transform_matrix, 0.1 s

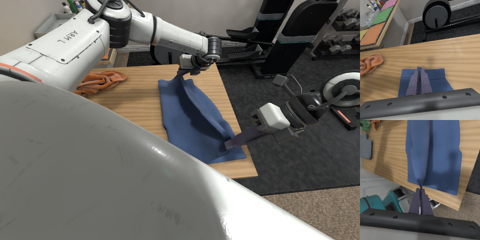R 345 -15 940, -33 42 -85, 53 -66 -53, 4. L 615 331 885, 23 61 -76, 75 -61 -26, 7. Base. Head 32 57. Camera 129 36 1329, 46 28 -84, 52 -85 0
right matrix: 0.781 0.529 -0.332 0.345 0.625 -0.660 0.417 -0.015 0.001 -0.533 -0.846 0.940; gripper: 0.004
left matrix: 0.623 0.747 0.232 0.615 0.503 -0.610 0.613 0.331 0.599 -0.265 -0.755 0.885; gripper: 0.007
base: 0.000 0.000 0.000
head: 0.550 1.000

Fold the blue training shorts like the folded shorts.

right matrix: 0.780 0.523 -0.343 0.357 0.625 -0.653 0.427 -0.030 -0.001 -0.548 -0.837 0.913; gripper: 0.006
left matrix: 0.618 0.757 0.213 0.621 0.497 -0.586 0.640 0.323 0.609 -0.289 -0.738 0.873; gripper: 0.004
